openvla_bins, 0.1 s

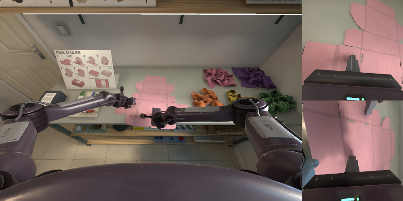R 16 100 779, -14 -3 99, 10 -100 -1, 0. L -135 16 837, 29 7 95, 95 -10 -28, 0. Base. Head 0 54. Camera 1562, 0 -58 -82

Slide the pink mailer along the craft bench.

126 136 122 128 127 125 0 124 138 121 123 131 127 1 128 128 128 128 128
